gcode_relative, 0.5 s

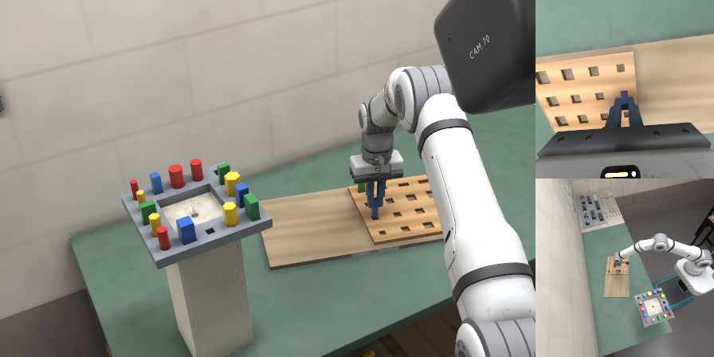R 664 -309 852, 1 0 -100, 42 91 0, 11. Camera -229 483 1738, 72 -41 -56, -54 -84 -7

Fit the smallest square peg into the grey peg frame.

G91 G1 X-16.1 Y51.7 Z88.3 A-0.1 B0.1 C2.2 S6.0
